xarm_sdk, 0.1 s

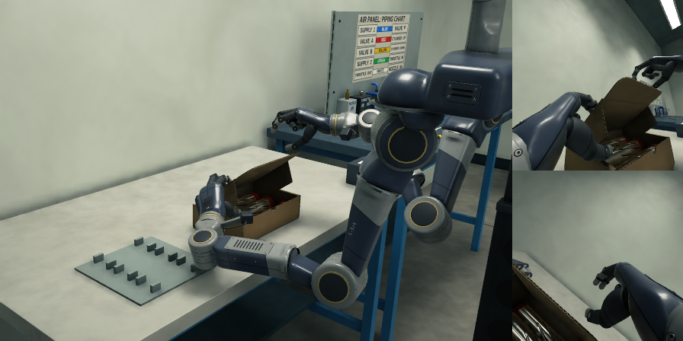R 529 -62 246, 70 25 -67, 63 22 74, 45, tips 15 17 125, 24 77 125, 6 77 125, -10 40 66, -22 39 59. L 552 120 119, 24 -92 -31, -60 10 -79, 67, tips 15 -6 124, 24 -88 125, 6 -88 125, -10 -40 66, -21 -39 59. Base. Camera -277 1097 610, 58 -75 -31, -78 -62 4
right.set_servo_cartesian([529.0, -62.0, 246.5, 132.0, -0.3, 109.6])
right.set_gripper_position(403)
right.move_thumb(15.2, 16.7, 124.7)
right.move_index(23.6, 77.1, 125.5)
right.move_middle(6.1, 77.1, 124.8)
right.move_ring(-10.0, 40.0, 65.9)
right.move_little(-21.6, 39.1, 59.5)
left.set_servo_cartesian([552.2, 120.5, 119.4, -111.3, -32.1, -153.5])
left.set_gripper_position(595)
left.move_thumb(14.9, -5.5, 124.2)
left.move_index(24.0, -87.9, 125.5)
left.move_middle(6.5, -87.6, 125.2)
left.move_ring(-10.1, -40.3, 66.0)
left.move_little(-21.3, -38.6, 59.2)
base.move(0.0, 0.0, 0.0)

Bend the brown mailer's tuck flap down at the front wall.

right.set_servo_cartesian([526.4, -17.4, 245.1, 132.0, -0.2, 109.7])
right.move_thumb(15.8, 16.8, 124.7)
right.move_index(23.6, 77.3, 125.5)
right.move_middle(6.1, 77.3, 124.9)
right.move_ring(-10.0, 39.9, 65.8)
right.move_little(-21.2, 39.1, 58.8)
left.set_servo_cartesian([552.2, 121.0, 118.5, -111.6, -31.9, -153.3])
left.set_gripper_position(571)
left.move_thumb(14.8, -5.7, 124.2)
left.move_index(23.8, -85.0, 125.5)
left.move_middle(6.4, -85.4, 125.2)
left.move_ring(-10.1, -40.3, 65.7)
left.move_little(-20.6, -38.7, 58.8)
base.move(-0.1, -0.1, 0.0)
